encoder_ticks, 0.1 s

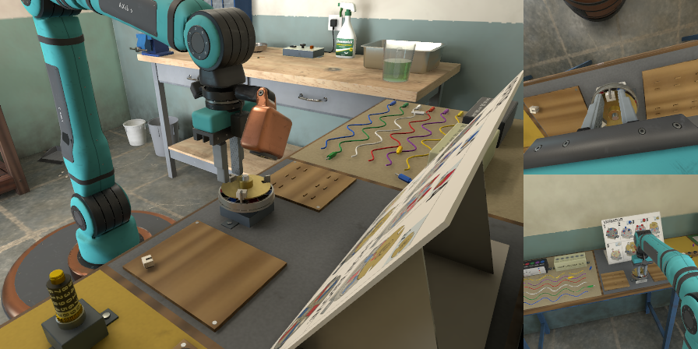R joints 8 -2 105 0 77 -2, 627 -82 73, 0 0 -100, 11 99 0, 26. Camera 1003 -559 371, -49 75 -45, 85 53 -3
2143,2026,3239,2050,2927,2023,26

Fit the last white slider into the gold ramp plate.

2144,2023,3218,2050,2951,2019,26
